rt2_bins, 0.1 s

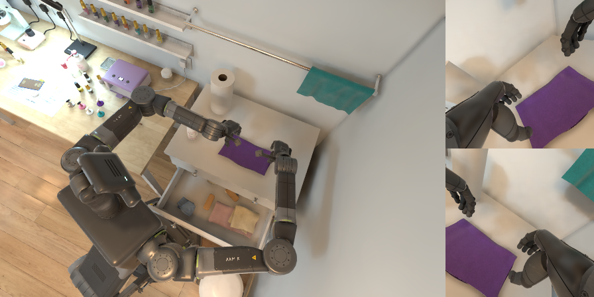R 629 -214 429, 1 15 -99, 92 38 7, 51, tips 15 15 125, 21 81 125, 4 81 125, -12 81 121, -28 83 109. L 571 -31 411, 1 -14 -99, -99 -15 1, 65, tips 15 -7 124, 21 -87 125, 4 -87 125, -13 -87 122, -28 -89 109. Base. Camera 148 -302 1397, 33 25 -91, 69 -73 5

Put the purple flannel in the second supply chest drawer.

0 129 122 140 132 117 127 121 128 126 128 128 128 128 128 128 128 128 128 128 128 128 128 128 126 129 129 127 116 80 128 128 128 128 128 128 128 128 128 128 128 128 128 128 128 128 128 128
